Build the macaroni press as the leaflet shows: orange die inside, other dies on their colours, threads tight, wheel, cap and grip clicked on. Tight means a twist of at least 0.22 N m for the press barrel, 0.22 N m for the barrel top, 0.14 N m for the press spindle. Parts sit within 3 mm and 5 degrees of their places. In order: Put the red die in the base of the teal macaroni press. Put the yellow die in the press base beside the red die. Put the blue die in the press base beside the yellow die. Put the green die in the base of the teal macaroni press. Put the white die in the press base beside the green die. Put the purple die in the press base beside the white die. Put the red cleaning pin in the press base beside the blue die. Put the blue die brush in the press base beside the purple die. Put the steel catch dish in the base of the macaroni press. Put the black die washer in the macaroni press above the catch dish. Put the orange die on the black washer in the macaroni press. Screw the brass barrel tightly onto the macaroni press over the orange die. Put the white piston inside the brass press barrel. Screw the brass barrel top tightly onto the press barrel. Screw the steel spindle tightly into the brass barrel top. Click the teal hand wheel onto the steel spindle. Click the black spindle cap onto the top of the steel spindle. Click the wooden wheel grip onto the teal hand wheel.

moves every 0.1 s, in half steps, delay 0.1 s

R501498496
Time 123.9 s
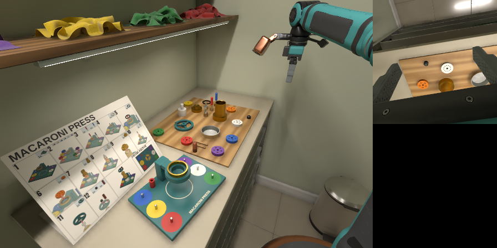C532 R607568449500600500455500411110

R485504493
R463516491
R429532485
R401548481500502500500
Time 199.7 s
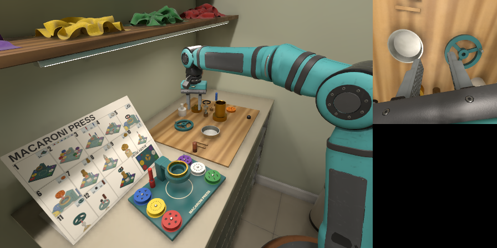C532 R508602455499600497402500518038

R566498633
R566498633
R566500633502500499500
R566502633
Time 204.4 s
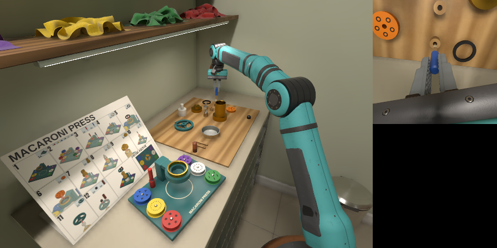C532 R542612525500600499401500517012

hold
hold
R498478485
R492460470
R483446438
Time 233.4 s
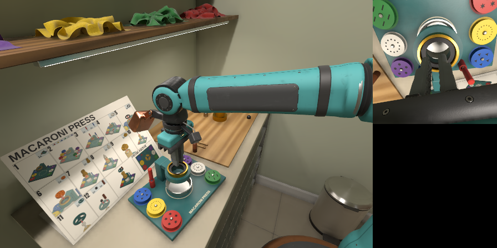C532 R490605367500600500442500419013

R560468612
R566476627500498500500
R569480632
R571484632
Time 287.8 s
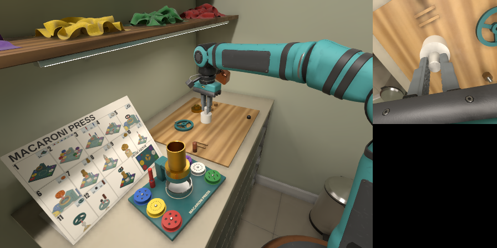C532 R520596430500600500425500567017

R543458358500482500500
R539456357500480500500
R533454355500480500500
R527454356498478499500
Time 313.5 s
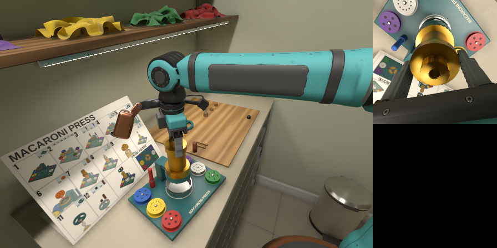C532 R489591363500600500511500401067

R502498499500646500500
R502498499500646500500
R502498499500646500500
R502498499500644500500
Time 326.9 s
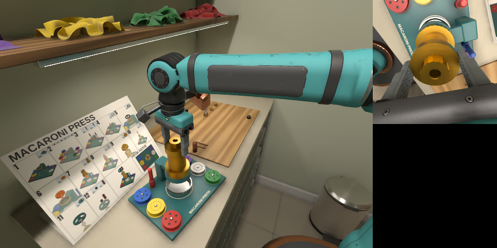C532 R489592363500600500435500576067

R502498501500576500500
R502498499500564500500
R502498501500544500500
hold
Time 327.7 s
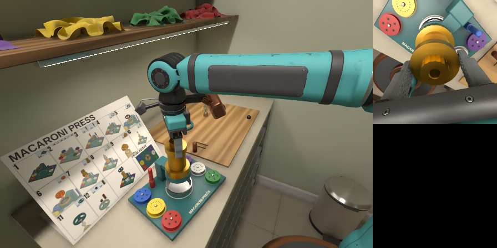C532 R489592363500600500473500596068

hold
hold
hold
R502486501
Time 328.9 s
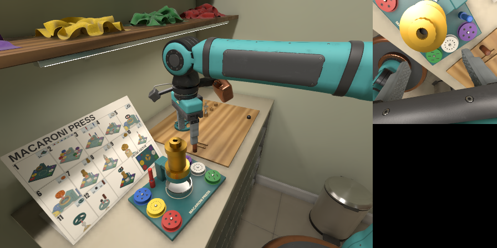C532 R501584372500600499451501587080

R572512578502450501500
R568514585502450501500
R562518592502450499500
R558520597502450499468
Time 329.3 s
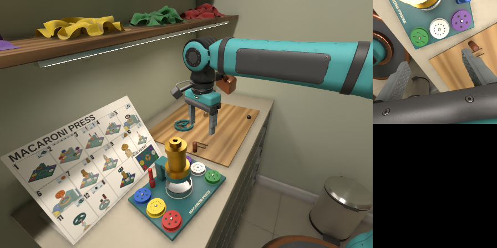C532 R512587385500600499429500570080

R553522602502450499500
R549522609502450499500
R543522613502450501500
R539522620502450501500
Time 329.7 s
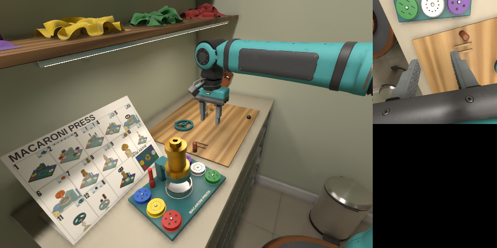C532 R520590402500600500412500547048

R533524627502450501500
R529524632502450499500
R523524637502450499500
R518524641502450499500
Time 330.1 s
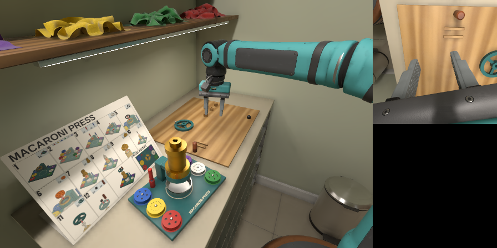C532 R525594423500600500402500521048

R513522644502450501500
R508522645502452501500
R504522645500454500500
R500522644500456500500
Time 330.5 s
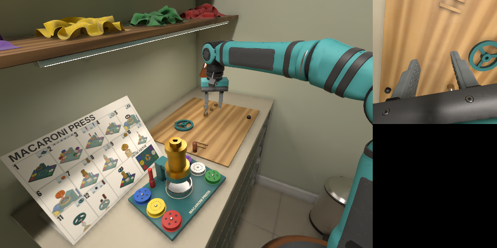C532 R526598447500600500400500493048

R496522645502456501500
R492520644502458501500
R491520641502460501500
R487524638502462499500
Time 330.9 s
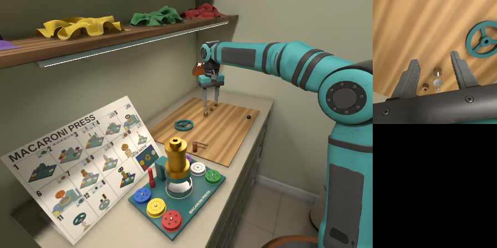C532 R525602470500600499405500469048

R487530632502464501500
R487534611502470501500
R490536581502478501500
R494528548
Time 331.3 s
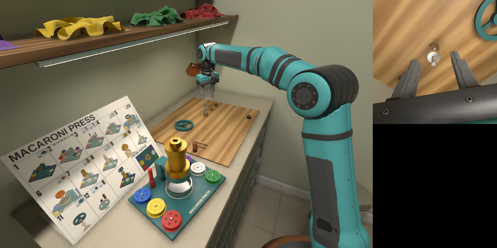C532 R523607490500600500412500453048

R496516520502494501500
R500504506500498500500
hold
hold
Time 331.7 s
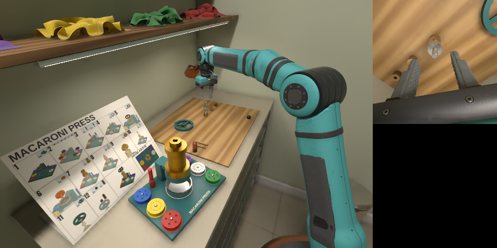C532 R523610493500600500413500450048

hold
hold
hold
R499496496
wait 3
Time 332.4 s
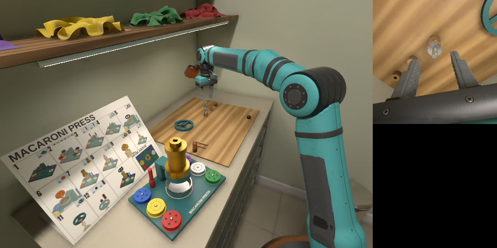C532 R523610493500600500413500450048

hold
R501516498
R500538500
R500566500
R502578501
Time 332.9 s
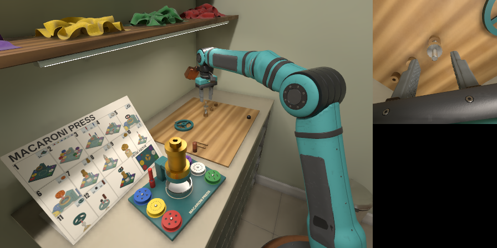C532 R523615493500600500413500450048

R502570499
R501552496
R501530496
hold
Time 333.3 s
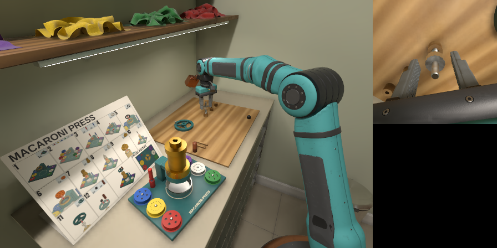C532 R523625493500600500413500450048

R501504498
hold
R501498498500500500460
R501498498500500500460
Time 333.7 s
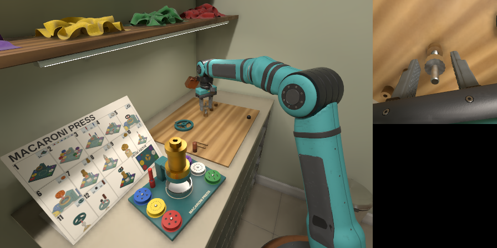C532 R523626493500600500413500450044

R501496498500500500460
R501496498502500501473
R501494496
R501478496
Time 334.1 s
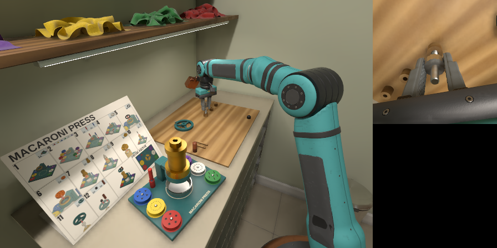C532 R523626493500600500413500450027

R501460496500500500500
R501446498
R501444498
R501458498
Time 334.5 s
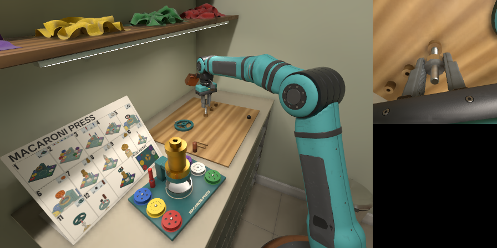C532 R523620493500600500413500450027

hold
hold
hold
hold
R504478478500494500500
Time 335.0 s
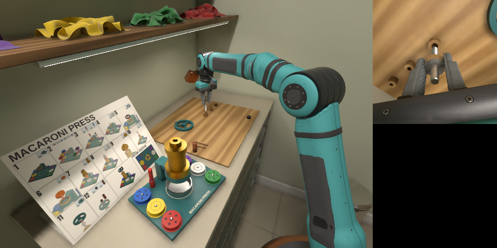C532 R523617493500600500413500450027

R508460454500488500500
R512442420500478500500
R514438391502472501500
R515440373500466500500
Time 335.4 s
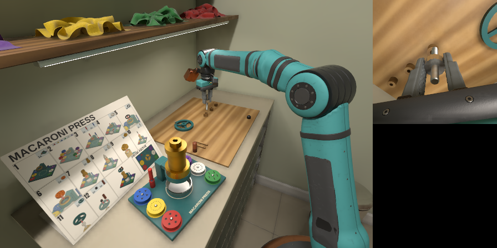C532 R524610483500600500418500442027

R514442364500462500500
R513446362500460500500
R509448361500458500500
R507448358500458500500
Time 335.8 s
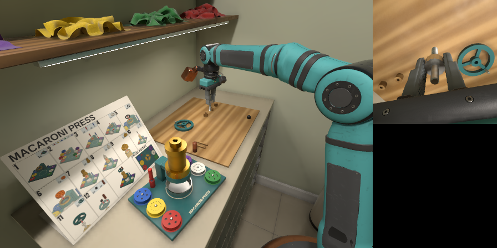C532 R526602461500600501433501426027

R505448359498458499500
R501448358498456499500
R497450359498454501500
R492450360498452501500
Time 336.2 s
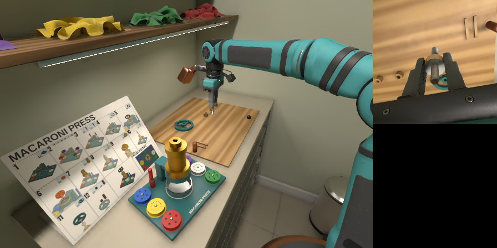C532 R526594439500600501453501412027

R488450361498452501500
R485450364498450499500
R479450368500450500500
R474450373500450500500
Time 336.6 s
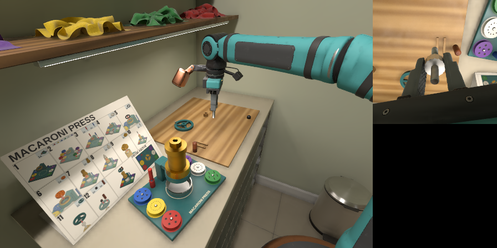C532 R524587417500600501480501402027

R471452376500450500500
R466452383498450501500
R463452388498450501500
R457452395498450501500
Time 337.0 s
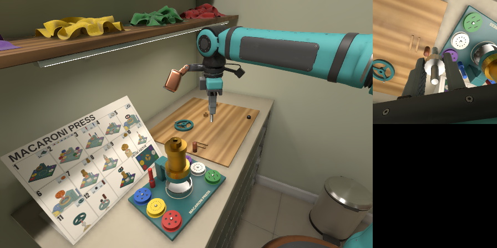C532 R519579398500600501508501400027

R451454399498450499500
R447456405498450499500
R444458408498450499500
R438460414498450501500
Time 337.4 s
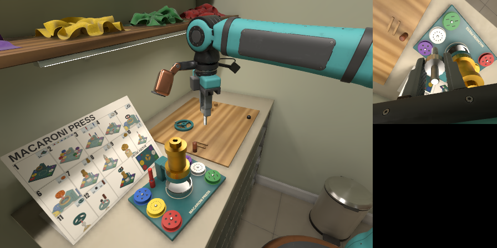C532 R510573382500600501535500406027

R433460419499450502500
R429464424499450502500
R427468430500450500500
R429476439498454499500
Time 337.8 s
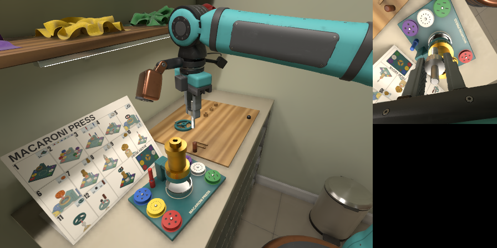C532 R499567370500600501560501420027

R433486451498458499500
R446502465498468499500
R461514476499478502500
R479514485
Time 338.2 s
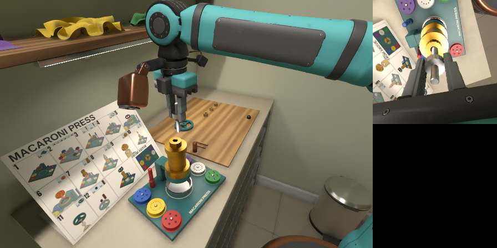C532 R490567363500600500575500434027

hold
R499500498500498500500
hold
hold
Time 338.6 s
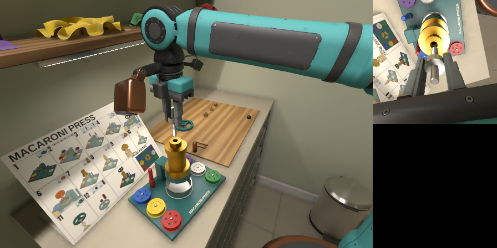C532 R489568362500600500576500436027

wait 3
R504498501
hold
hold
R502498501
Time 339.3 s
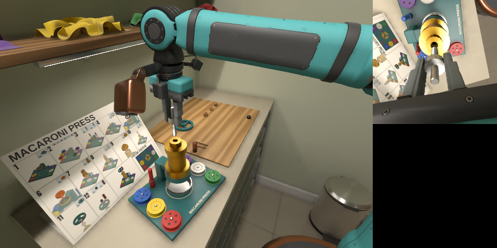C532 R489568363500600500576500436027

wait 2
R502510501
R502522501
R502530501
R502528499
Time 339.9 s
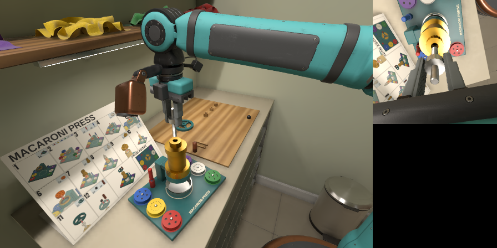C532 R489570363500600500576500436027

R502518499
R502506499500508500500
R502502499500542500500
R502502499500584500500
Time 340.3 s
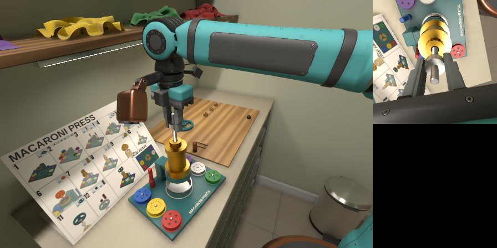C532 R489573363500600500575500434027

R502502499500616500500
R502502499499630502500
R502502499500634500500
R502502499500636500500
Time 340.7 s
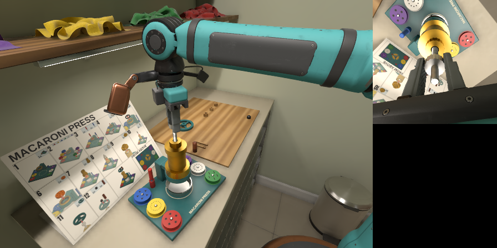C532 R489573363500600500524500403027

R502502499500636500500
R502502499500636500500
R502502499500636500500
R502502499500636500500
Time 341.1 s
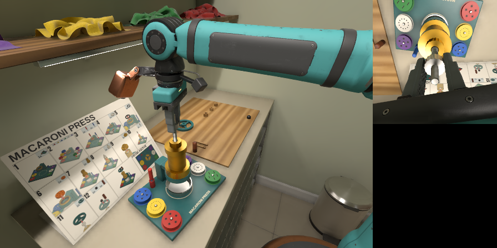C532 R489573363500600500450500413027

R502502499500636500500
R502502499500636500500
R502502499500636500500
R502502499500636500500
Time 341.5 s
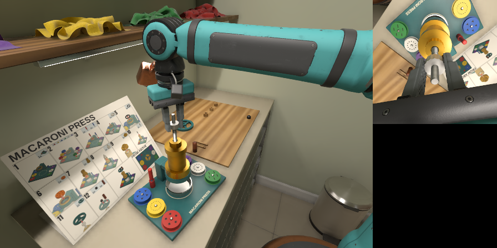C532 R489573363500600500404500472027

R502502499500636500500
R502502499500636500500
R502502499500636500500
R502502499500636500500
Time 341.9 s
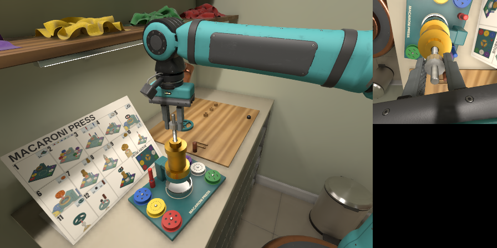C532 R489573363500600500411500546027

R502502499500636500500
R502502499500636500500
R502502499500636500500
R502502499498630499500
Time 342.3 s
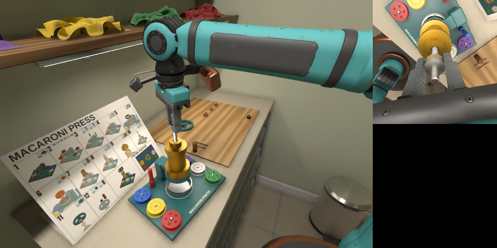C532 R489574363500600500467500595027

R502502499498594499500
hold
hold
R502502499500506500500
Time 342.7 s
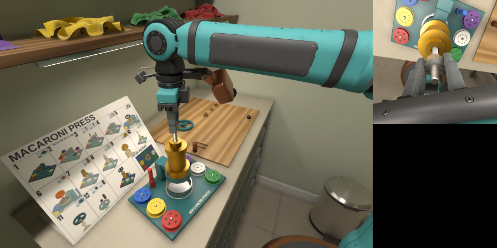C532 R489574363500600500516500599027

hold
hold
hold
R502502499500500500511
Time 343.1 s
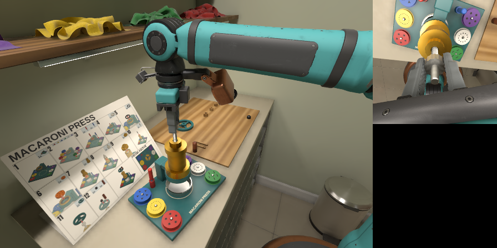C532 R489574363500600500518500598027

hold
hold
hold
R502498501500476500500
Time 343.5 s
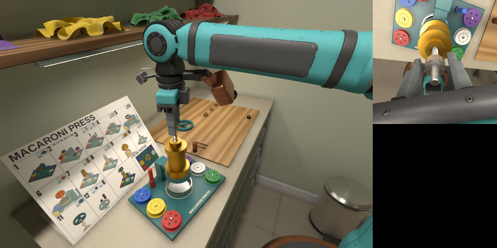C532 R489574363500600500518500598038

R502498501500432500500
R502498501500390500500
R502498499500364500500
R501498498500356500500
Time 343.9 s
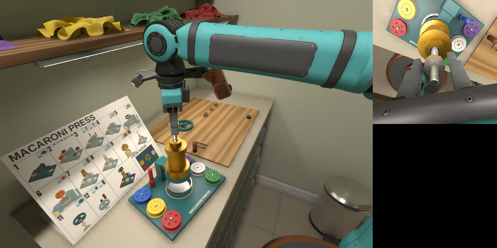C532 R489574363500600500470500595038

R501498498500354500500
R501498498502354501500
R502498499502354501500
R502496499502354501500
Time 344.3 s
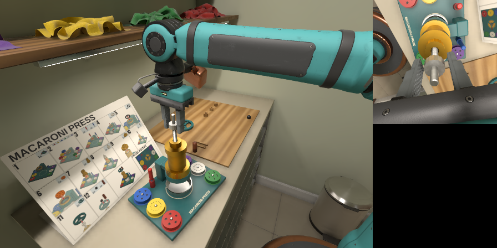C532 R489574363500600500410500543038

R502496499500354500500
R502498501500356500500
R502498501499356502500
R502498499499356502500
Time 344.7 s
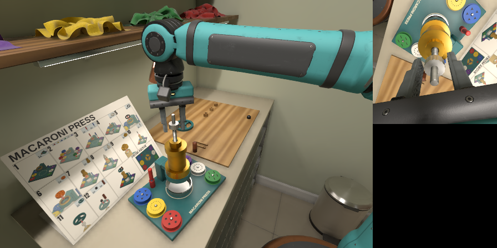C532 R489574363501600500407501463038

R502498499499354502500
R502498499499354502500
R502498501500354500500
R502498501500354500500
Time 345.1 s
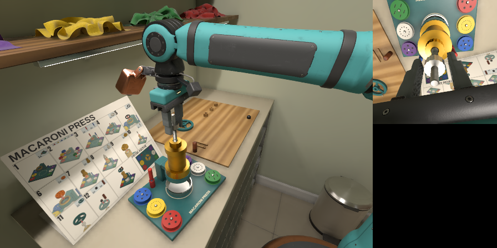C532 R489574363500600500464500407038

R502498499500354500500
R502498499500354500500
R502498499498354499500
R502498499498356499500
